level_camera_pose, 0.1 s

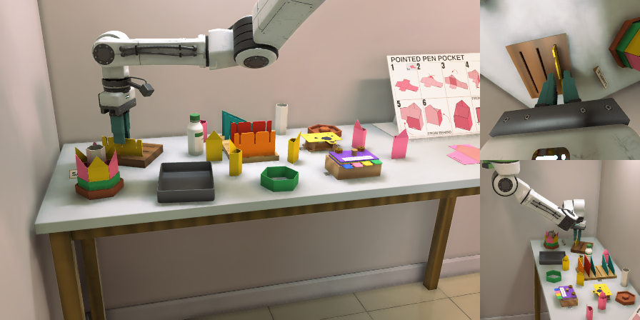R -298 374 1069, 0 100 0, -22 0 -97, 17. Base. Camera 443, 0 38 93, 100 -1 0
R425593517500600500478500403017 B500500500

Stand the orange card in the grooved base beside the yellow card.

R426582517500600500478500402017
